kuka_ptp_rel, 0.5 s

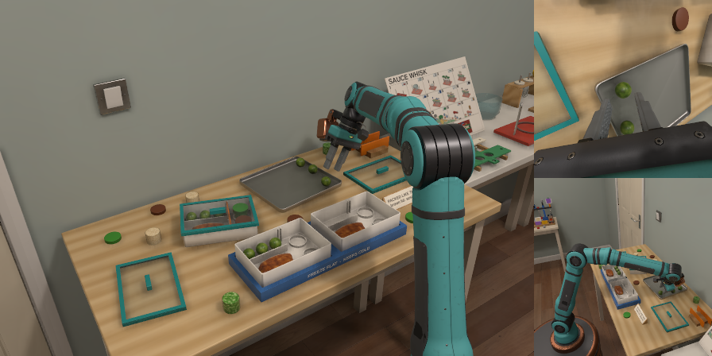R joints 26 16 88 24 89 -30, 737 -233 68, 0 45 -89, 0 89 45, 37. Base. Camera -297 609 812, 74 -43 -51, -52 -85 -4

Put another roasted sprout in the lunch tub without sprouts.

PTP_REL {A1 -1.22, A2 -0.17, A3 3.77, A4 0.36, A5 -3.76, A6 -0.41}
